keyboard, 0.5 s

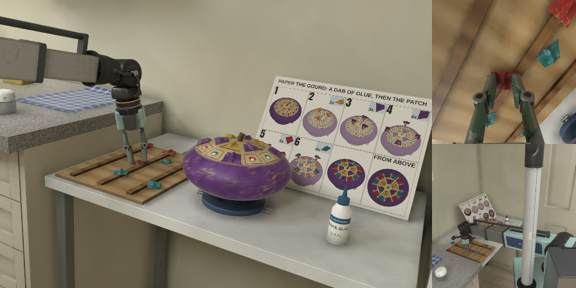R -182 381 1082, 18 98 5, 98 -18 11, 24. Base. Camera 1215, 2 29 96, 100 -8 0

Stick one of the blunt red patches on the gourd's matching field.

> x24
